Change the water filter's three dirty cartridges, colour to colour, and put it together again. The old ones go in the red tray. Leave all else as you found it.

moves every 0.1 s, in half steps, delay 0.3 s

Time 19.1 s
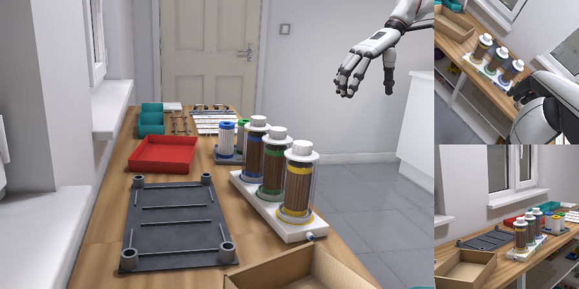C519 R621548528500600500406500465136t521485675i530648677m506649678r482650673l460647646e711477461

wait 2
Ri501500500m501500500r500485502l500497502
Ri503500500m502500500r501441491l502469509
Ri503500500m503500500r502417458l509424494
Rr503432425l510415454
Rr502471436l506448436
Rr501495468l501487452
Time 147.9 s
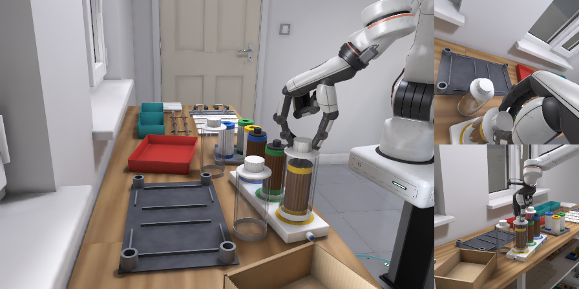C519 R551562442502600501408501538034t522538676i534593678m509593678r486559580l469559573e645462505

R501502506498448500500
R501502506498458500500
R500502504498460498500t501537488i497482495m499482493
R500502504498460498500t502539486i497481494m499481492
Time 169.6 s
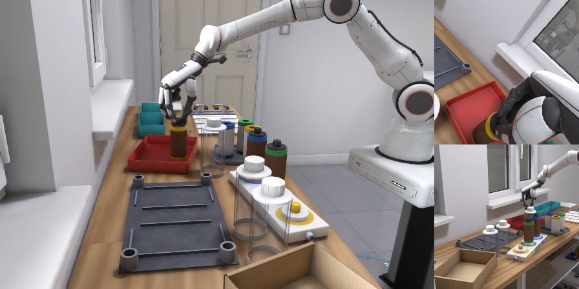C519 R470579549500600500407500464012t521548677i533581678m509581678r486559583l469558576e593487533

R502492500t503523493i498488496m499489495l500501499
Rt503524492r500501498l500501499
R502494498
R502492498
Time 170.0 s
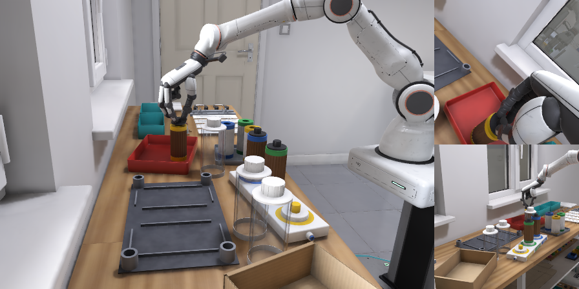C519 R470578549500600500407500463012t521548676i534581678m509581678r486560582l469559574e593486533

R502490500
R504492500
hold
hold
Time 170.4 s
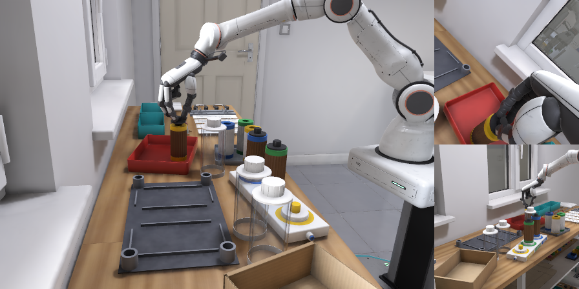C519 R470577549500600500407500463011t522548676i534581678m509581678r486561580l469560573e594486533

hold
R504472500
R510448499
R536444499502502500500i497487495r499501499l500500499
R568460496
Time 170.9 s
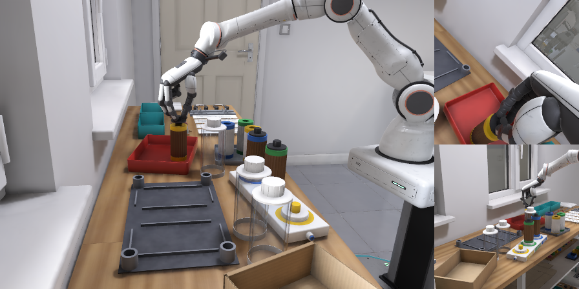C519 R470577549500600500407500463011t522548676i534581678m509581678r486561580l469560573e594486533

R588476496500504500500
R598490497500504500500
R602498495500504498500
R600498495
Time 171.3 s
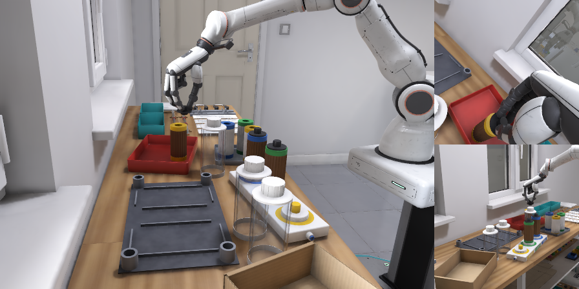C519 R477567549500600501407500464011t522548676i534581678m509581678r485561580l468560573e602479531

R602496495500502498500
R602498495500504498500
R602498497
R600498495500504496500
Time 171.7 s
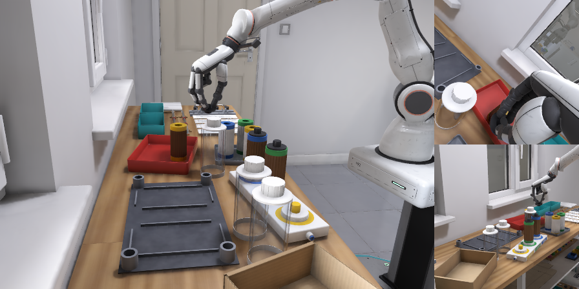C519 R498566549499600501405499467011t522548676i534581678m509581678r485561579l468560572e619469526

R592498496
R584504497500502496500
R562514499
R538524499
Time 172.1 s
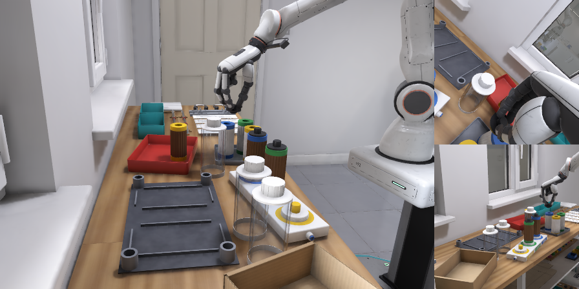C519 R520565548498600501404498471011t522548676i534581678m509581678r485561579l468560572e637463519

R518518500
R506508499500500498500
hold
hold
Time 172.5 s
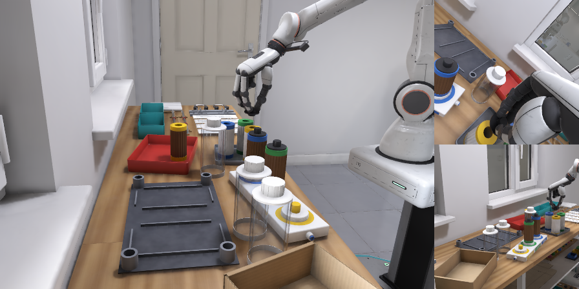C519 R533568547499600501404499472011t522548676i534581678m509581678r485561579l468560572e646462515

R500498500
hold
hold
R500500500
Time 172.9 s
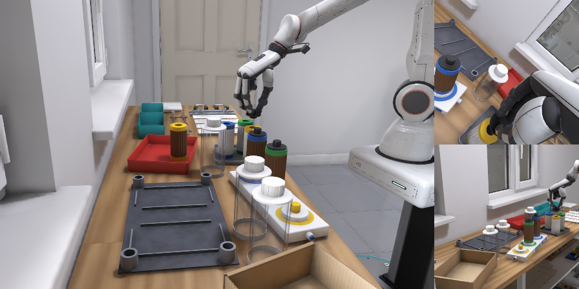C519 R534569547500600501404500472011t522548676i534581678m509581678r485561579l468560572e646462515

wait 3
R500516500
R502534500
R502538500498500498500
R502530500
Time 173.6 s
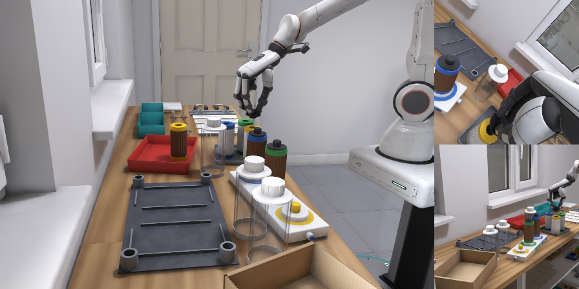C519 R534569548500600500404500472011t522548676i534581678m509581678r485561579l468560572e646462515

R502520500
R502514500
R500510500
R502510500
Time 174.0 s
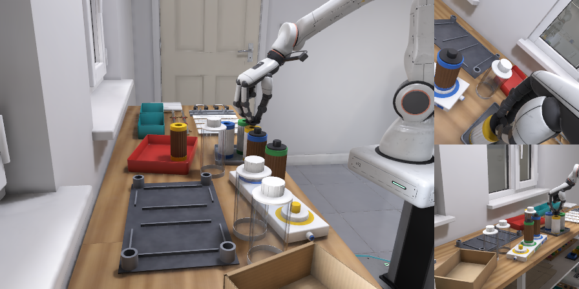C519 R534576548501600500404501472011t522548676i534581678m509581678r485561579l468560572e643462517

R502512498
R502518498
R500520498
R500522500
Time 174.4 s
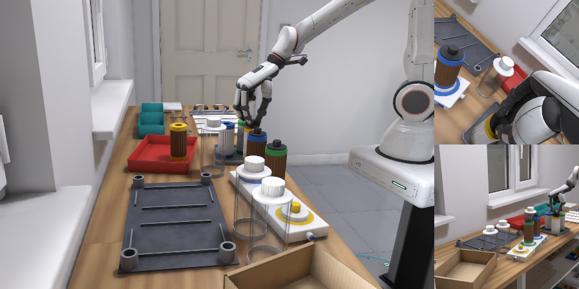C519 R534579548500600500404500472011t522548676i534581678m509581677r485561579l468560572e642462518

R502526500500500500500
R502526500
R502530498
hold
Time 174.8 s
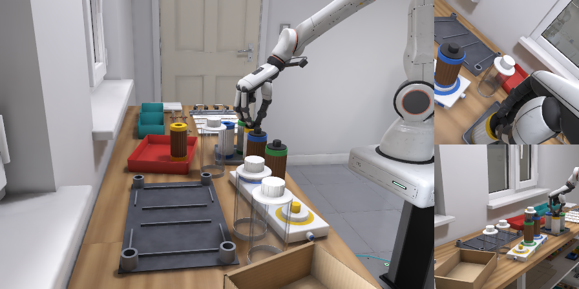C519 R534580548500600500404500472011t522548676i533580678m509580677r485561579l468560572e641462518

R502526498
R502518498
R502510498
R502504498
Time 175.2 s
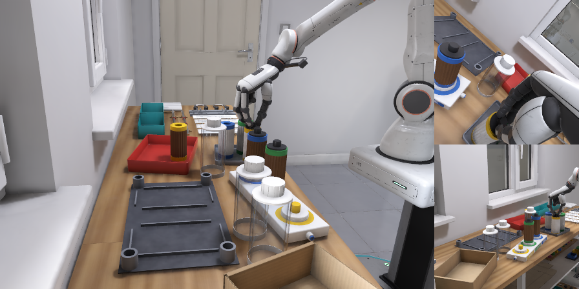C519 R534581548500600500404500472011t522548676i533580678m509580677r485561579l468560572e640462518

R502502498
hold
hold
R500500500t501513496i499494498m500494497
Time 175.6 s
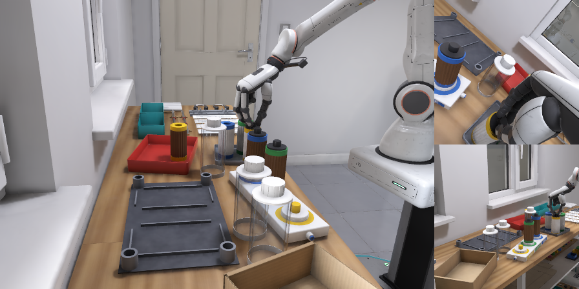C519 R534580548501600500404500472011t522548676i533580678m509580677r485561579l468560572e641463518

R500498498t501500500i500499500m500499500
Rt500499500i500501500m500501500
Rt500499500i500502500m500502500
R500496500t500499500i500502500m500502500
Rt500498500i500503500m500503500
R500494500t500492500i500510500m500510500r500497504l501497503
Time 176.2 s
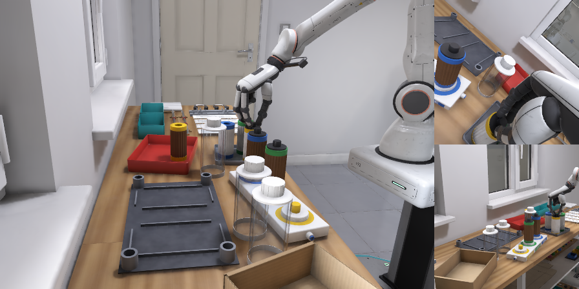C519 R534580547500600500404500472015t522545677i534582678m509582678r485561579l468560572e641462518

Rt500488500i500515500m500515500r500498504l500498504
Rt500484500i500518500m500518500r500497509l501498508
Rt500484500i500517500m500517500r500500506l501500505
Rt500490500r500499504l501500503
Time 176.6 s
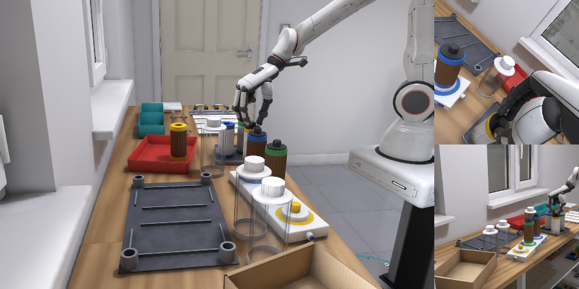C519 R534579547500600500404500472028t522540677i534589678m509589678r485559582l469558574e641462518

Rt500496500r500500503l501500502
Rr500500503l501500502
Rr500500503l500500502
Rr500500503l500500502
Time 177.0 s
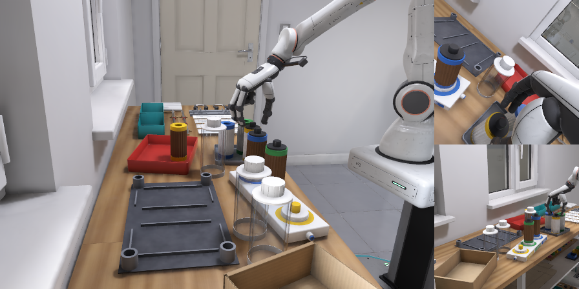C519 R534579547500600500404500472064t521523677i534609678m509609678r486558589l469557580e641462518

Rr500499502
R502506500l501499501
R502516502l501499501
R500524502
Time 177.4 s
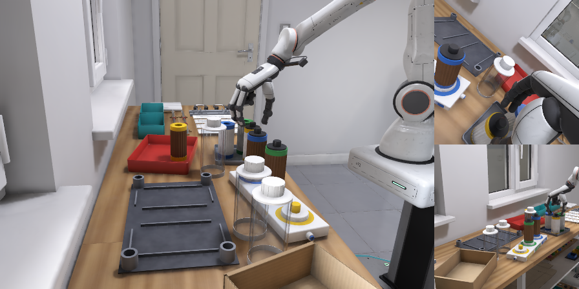C519 R534579547500600500404500472065t521523677i534609678m509609678r486558593l469557583e641462518

R500528500
R502526498
R502522498
R500516500
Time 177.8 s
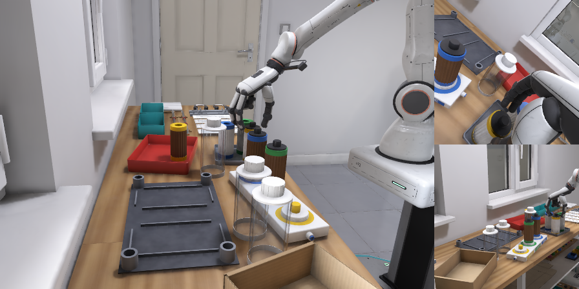C519 R534583548500600500404500472065t521523677i534609678m509609678r486557594l470556584e640463519

R500510500
hold
R502500500
hold
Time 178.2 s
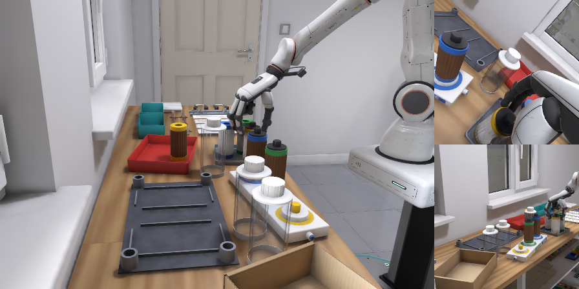C519 R534588548500600500404500472065t521523677i534609678m509609678r486557594l470556584e637463520

hold
Rt500503500i500497500m500497500
R500500500500498500500t500509500i500491500m500492500
Rt500512500i500488500m500488500
Rt500512500i500487500m500488500
R502498498t500504499i499497499m500499499
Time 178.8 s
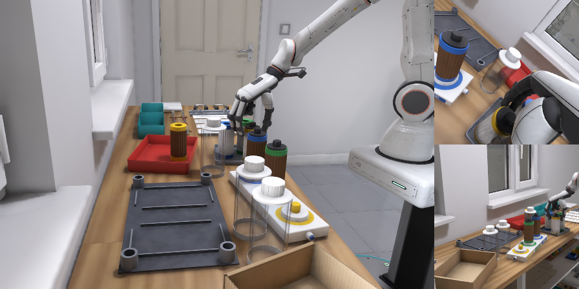C519 R534588548500600500404500472065t521523677i534609678m509609678r486557594l470556584e637463520

R502498498500502500500t501517496i498494498m500495497r500501497l501500497
Rt503529492i498489496m499490495r500500496
R500496500t503532491i498485496m499487495r500500496l501501496
R500478500t503531492i498482496m499485496r500500496l501501496
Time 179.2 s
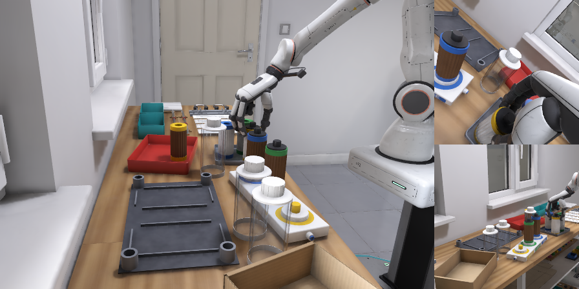C519 R534588548500600500404500471050t521528678i534600679m509600679r486557594l470556584e636463521

R502454500502500502500r500500496
R502428500r500501496l500501497
R502410500500500500500m500485495r500501496l500501497
R500398500
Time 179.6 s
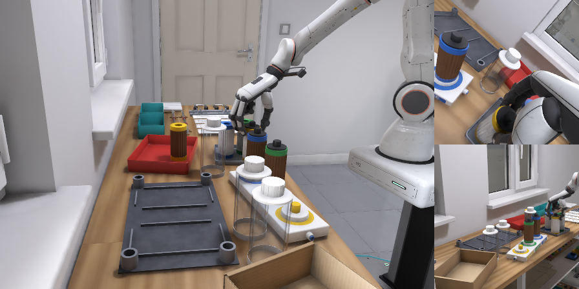C519 R534587548500600500404500472048t522532676i534602678m508601677r486557589l470557580e638463520

R500390500t502531492r500501496l500501497
R500388500
R502388498
R503392486500498498500r499502498l500501498
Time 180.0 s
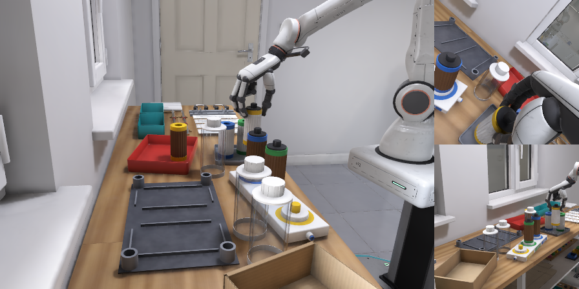C519 R534569548499600500404499472048t522532676i534601678m508601678r486558584l470558576e646462515

R505400467500492498500
R509422439500486498500
R514448414498480498500
R517474396498476498500
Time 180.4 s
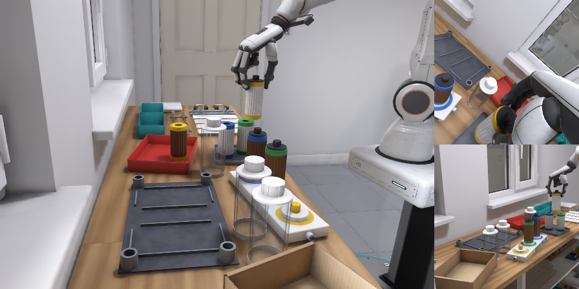C519 R534545547499600501404499472048t521532676i534601678m508601678r486559581l469559573e654462511

R517490392498474500500
R516500390498474500500
R518500390498474500500
R518500390498474500500
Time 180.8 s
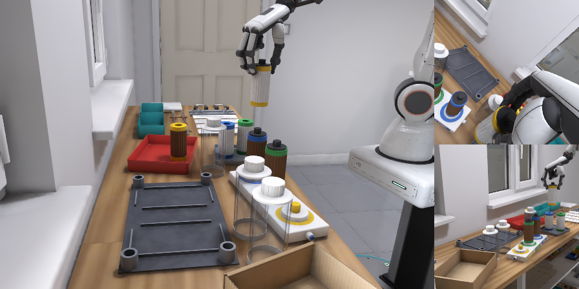C519 R537533530500600501409500459048t521532676i534601678m508601678r486560580l469560572e660462508

R517498392498474498500
R517498392496474498500
R517500392496476500500
R519500392496476500500
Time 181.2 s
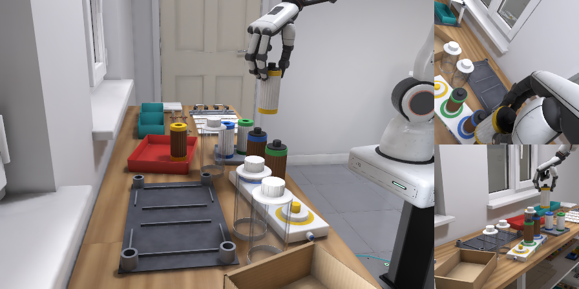C519 R541533506499600502418500442048t521532676i534601678m508601678r486560580l469560572e666463509

R518498390496474500500
R516498390496474500500
R516500390498474500500
R517500392498474500500
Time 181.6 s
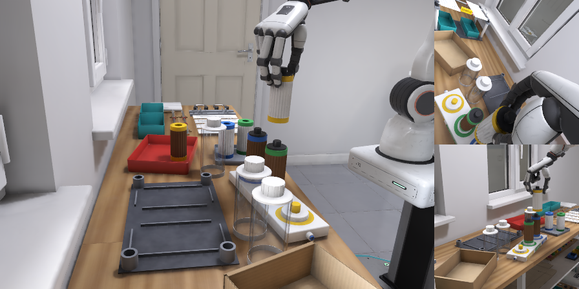C519 R544533483500600501430501428048t521532676i534601678m508601678r486560580l469560572e667463512

R517506394496476500500
R516530406496478500500
R512560427496482500500
R506586457496490498500
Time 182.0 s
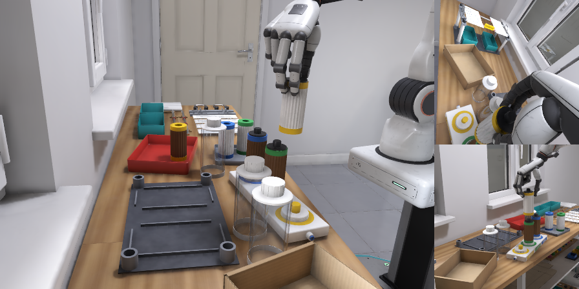C519 R548533459500600502446502416048t521532676i534601678m508601678r486560580l469560572e661462515

R503602484
R502604498496500500500
R502598504496500502500
R500582504
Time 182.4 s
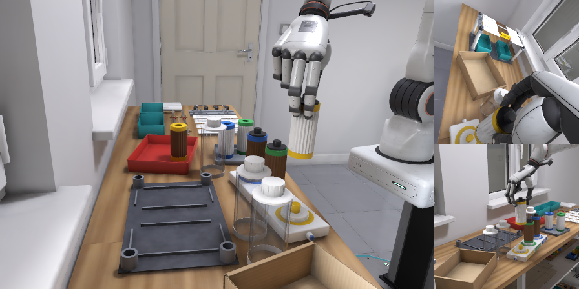C519 R550545443500600502457502410048t521532676i534601678m508601678r486560580l469560572e654462513

R500560502
R500532502
hold
hold
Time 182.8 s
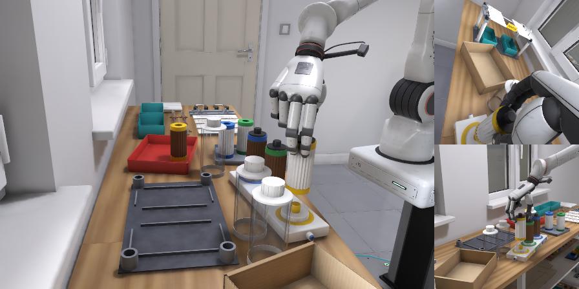C519 R550566442500600500457500410048t521532676i534601678m508601678r486560580l469560572e648462511

hold
R500508504
R502516504
R502520504
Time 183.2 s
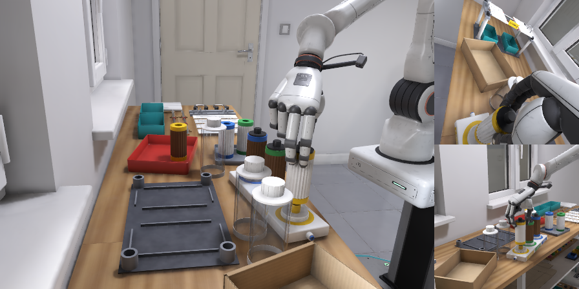C519 R550570442500600500457500410048t521532676i534601678m508601678r486560580l469560572e647462510

R502520502
R500522502
R500520502
R500520502
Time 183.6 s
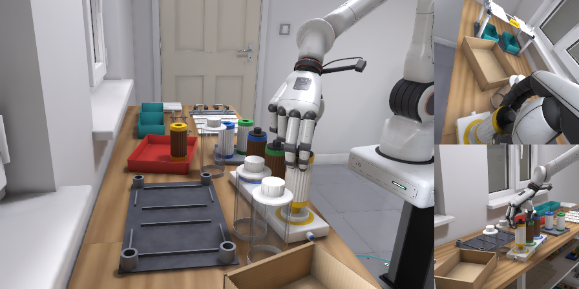C519 R550572443500600500457500410048t521532676i534601678m508601678r486560580l469560572e646462510

R502516502
R502510502
hold
hold
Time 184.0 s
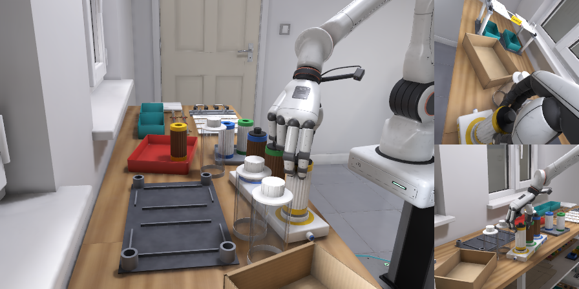C519 R550578443500600500457500410048t521532676i534601678m508601678r486560580l469560572e643462509

R500502502t501516497i499491498m500492498
R500500502t501500500i500499500m500499500
R500498502t500499500i500501500m500501500
Rt500499500i500502500m500502500
Rt500499500i500502500m500502500
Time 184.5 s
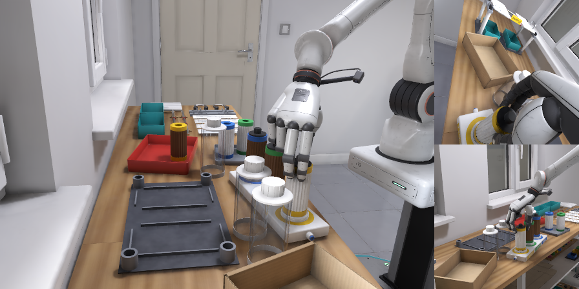C519 R550579443499600500457500410049t521531677i534601678m508601678r486560580l469560572e643462509

Rt500498500i500503500m500503500
Rt500492500i500508500m500508500r500500504l501498504
R502494502t500490500i500509500m500510500r500498505l500498504
R502478502t500493500r501496506l501497508
R500458502r500498507l500499505
R500438502i499501500m501501500r500499506l500500504
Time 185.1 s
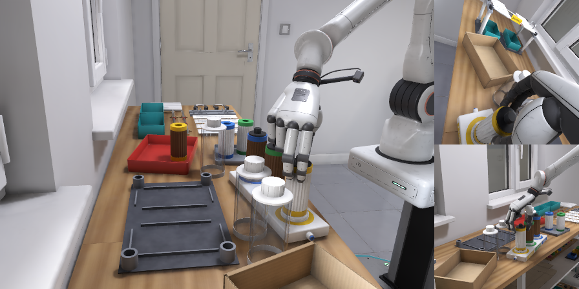C519 R550578443500600500457500410064t521524677i534609678m508608678r486560582l469558574e643462509

R499426508500500498500r500501505l501500502
R489436533500504498500r500500503l501500502
R477454560500508500500r500500503l501500502
R473476579500510498500l500500502
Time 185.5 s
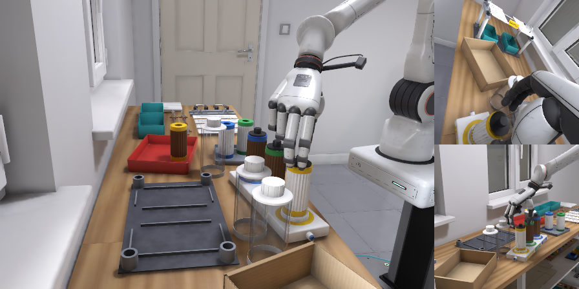C519 R550568443499600500457500410073t521519677i534613678m509614678r486557590l469557581e647462510

R469492585500512498500l500499502
R469508581502512500500
R474516573502510500500l501499501
R484528550502508500500
